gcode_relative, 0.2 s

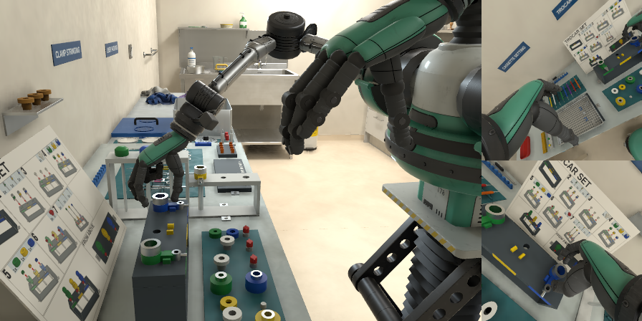R 554 -113 145, -1 5 -100, 98 22 0, 45, tips 15 17 124, 24 77 126, 6 76 125, -10 40 62, -21 39 57. L 324 275 378, 0 0 -100, -100 0 0, 96, tips 15 12 123, 21 -106 124, 4 -106 125, -13 -107 122, -28 -104 102. Base. Camera 476 653 483, -11 -94 -32, -99 11 2

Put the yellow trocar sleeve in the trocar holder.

T1 G91 G1 X0.2 Y0.0 Z6.7 A0.0 B0.0 C0.0 S44.9
T1 M100 (ring) 0.0 0.2 1.1
T1 M100 (little) -0.4 0.1 0.9
